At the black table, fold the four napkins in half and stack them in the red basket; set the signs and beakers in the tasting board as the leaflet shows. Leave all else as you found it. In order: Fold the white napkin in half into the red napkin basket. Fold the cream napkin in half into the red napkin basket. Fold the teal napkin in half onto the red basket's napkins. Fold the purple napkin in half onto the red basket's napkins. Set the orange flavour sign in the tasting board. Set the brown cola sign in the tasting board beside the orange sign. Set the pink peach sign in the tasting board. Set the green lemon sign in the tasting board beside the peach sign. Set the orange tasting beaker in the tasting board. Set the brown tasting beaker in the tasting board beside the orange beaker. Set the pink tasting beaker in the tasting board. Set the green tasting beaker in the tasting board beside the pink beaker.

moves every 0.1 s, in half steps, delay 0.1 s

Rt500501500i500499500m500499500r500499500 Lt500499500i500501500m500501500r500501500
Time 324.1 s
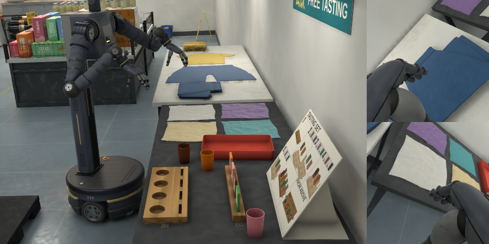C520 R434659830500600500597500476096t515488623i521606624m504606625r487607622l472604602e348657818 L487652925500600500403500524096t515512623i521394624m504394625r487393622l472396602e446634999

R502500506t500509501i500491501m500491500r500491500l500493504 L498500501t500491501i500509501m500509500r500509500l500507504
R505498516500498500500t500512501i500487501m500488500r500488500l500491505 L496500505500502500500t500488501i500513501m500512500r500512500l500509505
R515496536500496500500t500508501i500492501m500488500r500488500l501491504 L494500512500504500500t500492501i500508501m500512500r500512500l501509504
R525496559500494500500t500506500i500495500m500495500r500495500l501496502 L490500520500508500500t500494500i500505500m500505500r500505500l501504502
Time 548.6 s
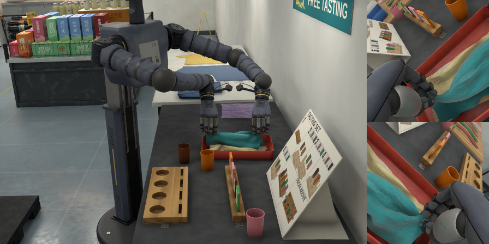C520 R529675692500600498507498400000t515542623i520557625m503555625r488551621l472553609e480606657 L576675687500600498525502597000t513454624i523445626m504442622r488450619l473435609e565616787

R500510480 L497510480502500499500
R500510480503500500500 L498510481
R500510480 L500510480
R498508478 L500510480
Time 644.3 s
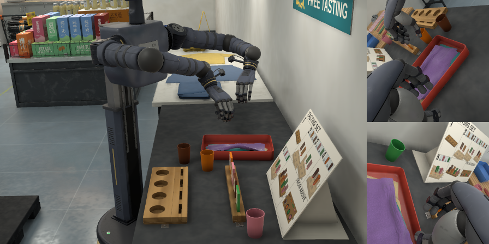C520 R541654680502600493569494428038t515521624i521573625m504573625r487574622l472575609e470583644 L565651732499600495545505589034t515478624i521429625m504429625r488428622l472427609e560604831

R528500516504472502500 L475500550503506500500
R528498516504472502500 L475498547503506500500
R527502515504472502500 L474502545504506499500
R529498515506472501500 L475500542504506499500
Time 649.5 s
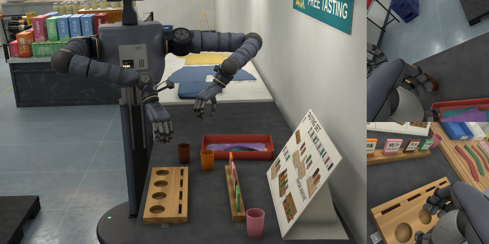C520 R480654630500600501551500414038t515521624i521573625m504573625r487574622l472575609e389583652 L521651683500600500595500530034t515478624i521429625m504429625r488428622l472427609e580592757

B500500484
B500500483
B500500482
B500500482
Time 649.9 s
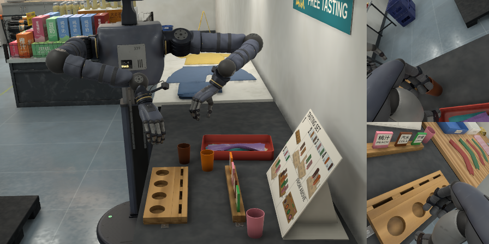C520 R472654627500600501546500411038t515521624i521573625m504573625r487574622l472575609e383583654 L517651678500600500597500525034t515478624i521429625m504429625r488428622l472427609e579592750

B500500482
B500500482
B500500482
B500500483
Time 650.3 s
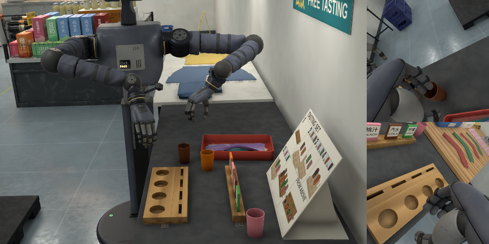C520 R465654626500600501541500409038t515521624i521573625m504573625r487574622l472575609e378583658 L512651674500600500598500519034t515478624i521429625m504429625r488428622l472427609e579592742

B500500483
B500500484
B500500484
B500500485
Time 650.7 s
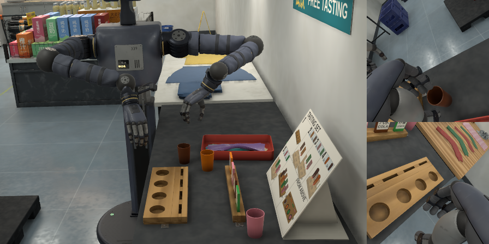C520 R458654625500600501536500407038t515521624i521573625m504573625r487574622l472575609e372583661 L508651671500600500599500514034t515478624i521429625m504429625r488428622l472427609e578592735

B500500486
B500500488
B500500489
B500500489
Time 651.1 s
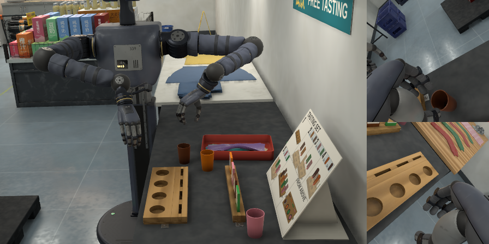C520 R453654624500600501533500405038t515521624i521573625m504573625r487574622l472575609e368583664 L504651668500600500599500510034t515478624i521429625m504429625r488428622l472427609e576592729

B500500490
B500500492
B500500494
B500500496
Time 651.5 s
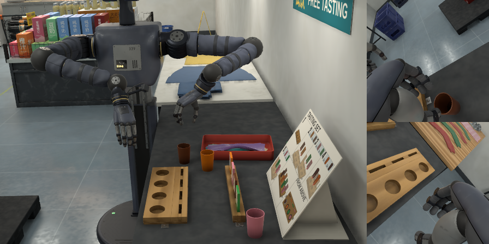C520 R449654624500600501530500405038t515521624i521573625m504573625r487574622l472575609e365583666 L502651666500600500600500508034t515478624i521429625m504429625r488428622l472427609e575592725

B500500497
hold
hold
hold
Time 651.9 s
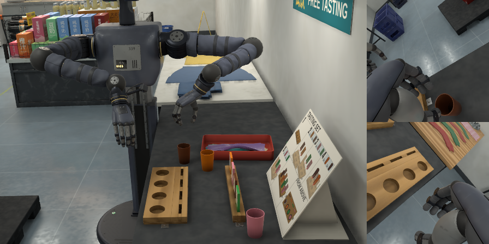C520 R448654624500600501529500404038t515521624i521573625m504573625r487574622l472575609e365583667 L501651666500600500600500507034t515478624i521429625m504429625r488428622l472427609e575592724

hold
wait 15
B505500500
B513500500
B522500500
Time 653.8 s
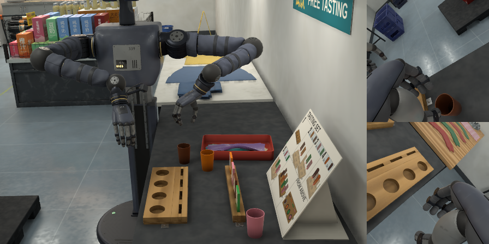C520 R448654623500600500529500404038t515521624i521573625m504573625r487574622l472575609e365583666 L501651666500600500600500507034t515478624i521429625m504429625r488428622l472427609e575592723

B530500499
B538500499
B545500499
B551500500
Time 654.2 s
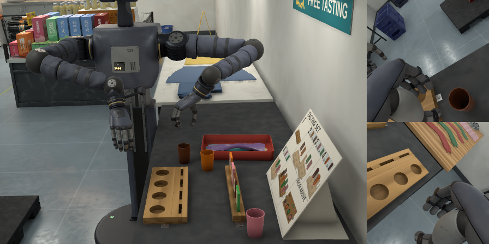C520 R447654611500600500529500404038t515521624i521573625m504573625r487574622l472575609e364583654 L500651653500600500600500507034t515478624i521429625m504429625r488428622l472427609e574592711

B556500499
B561500499
B566500499
B569500499
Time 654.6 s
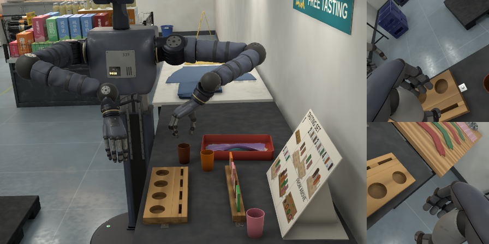C520 R445654588500600500529500404038t515521624i521573625m504573625r487574622l472575609e362583630 L498651629500600500600500507034t515478624i521429625m504429625r488428622l472427609e572592687

B571500499
B571500499
B571500499
B570500499
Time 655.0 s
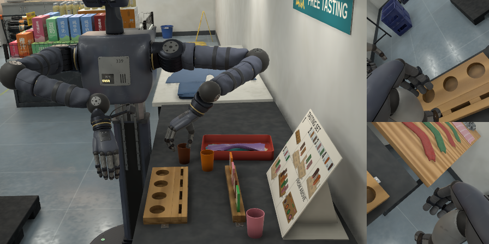C520 R442654557500600501529500404038t515521624i521573625m504573625r487574622l472575609e359583600 L496651599500600500600500506034t515478624i521429625m504429625r488428622l472427609e570592657

B568500499
B564500499
B559500499
B554500499
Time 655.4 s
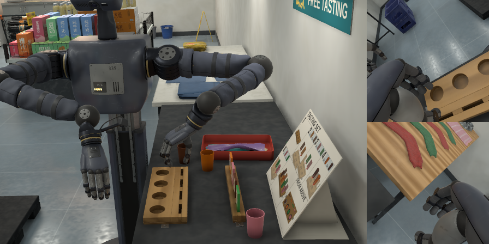C520 R440654528500600501529501404038t515521624i521573625m504573625r487574622l472575609e357583571 L493651569500600501600500506034t515478624i521429625m504429625r488428622l472427609e568592627

B548500499
B541500499
B534500500
B526500500
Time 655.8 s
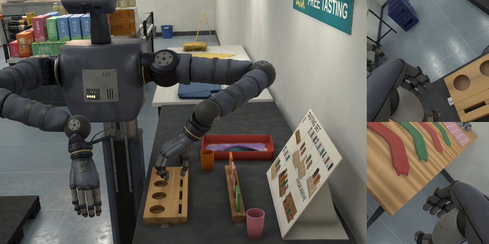C520 R438654506500600501528501404038t515521624i521573625m504573625r487574622l472575609e355583551 L491651548500600501600500506034t515478624i521429625m504429625r488428622l472427609e566592606

B518500500
B509500500
B502500503
B499500513
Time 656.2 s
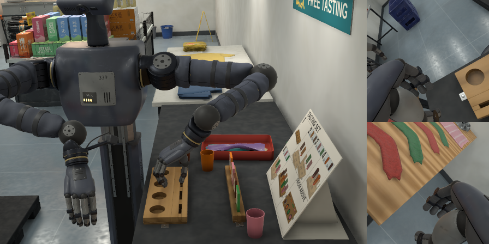C520 R437654498500600501528501404038t515521624i521573625m504573625r487574622l472575609e354583542 L490652539500600501600500506034t515478624i521429625m504429625r488428622l472427609e565592597

B499500526
R503500500 B500500539
L504502499 B500500550
R504500499 B500500559
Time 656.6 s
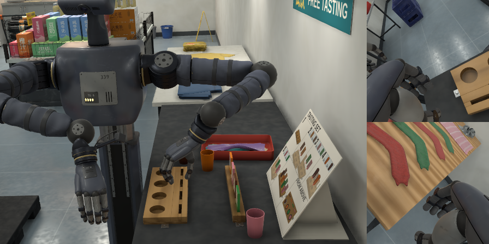C520 R446654500501600500535500406038t515521624i521573625m504573625r487574622l472575609e360583538 L496651545500600500599500512034t515478624i521429625m504429625r488428622l472427609e567592607

B500500566
R501498504 L501498504 B500500572
B500500576
R501500502 B500500578
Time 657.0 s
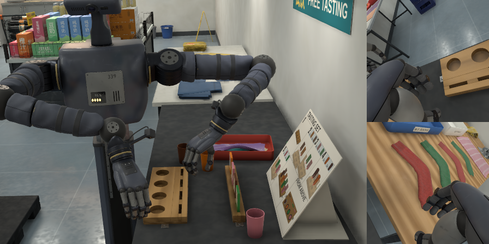C520 R472654505500600501552500415038t515521624i521573625m504573625r487574622l472575609e381583526 L513651559500600500595500531034t515478624i521429625m504429625r488428622l472427609e570591634

B500500578
B500500575
B500500570
B500500562
